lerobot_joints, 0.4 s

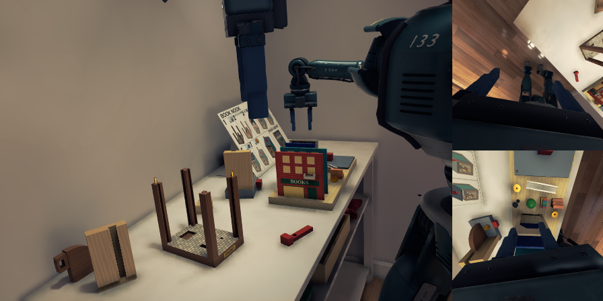R joints 114 124 -104 99 -102 97 80, 173 -635 219, 0 0 -100, -97 23 0, 45. L joints 138 44 -111 102 -55 98 -127, 403 205 470, 0 0 -100, 0 -100 0, 110. Torso joints 443. Base. Camera 437 653 540, 1 -96 -28, -99 2 -11
{"right_j1.pos": 113.6, "right_j2.pos": 124.0, "right_j3.pos": -104.2, "right_j4.pos": 99.3, "right_j5.pos": -101.8, "right_j6.pos": 97.4, "right_j7.pos": 79.6, "right_grip.pos": 41, "left_j1.pos": 137.7, "left_j2.pos": 44.4, "left_j3.pos": -110.9, "left_j4.pos": 101.7, "left_j5.pos": -55.1, "left_j6.pos": 97.5, "left_j7.pos": -126.5, "left_grip.pos": 100, "t1.pos": 443.4, "forward.pos": 0.0, "left.pos": 0.0, "turn_left.pos": 0.0}

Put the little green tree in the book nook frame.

{"right_j1.pos": 113.2, "right_j2.pos": 126.8, "right_j3.pos": -104.4, "right_j4.pos": 96.7, "right_j5.pos": -103.1, "right_j6.pos": 96.1, "right_j7.pos": 88.8, "right_grip.pos": 41, "left_j1.pos": 137.7, "left_j2.pos": 44.4, "left_j3.pos": -110.9, "left_j4.pos": 101.8, "left_j5.pos": -55.2, "left_j6.pos": 97.5, "left_j7.pos": -126.5, "left_grip.pos": 100, "t1.pos": 443.8, "forward.pos": 0.0, "left.pos": 0.0, "turn_left.pos": 0.0}
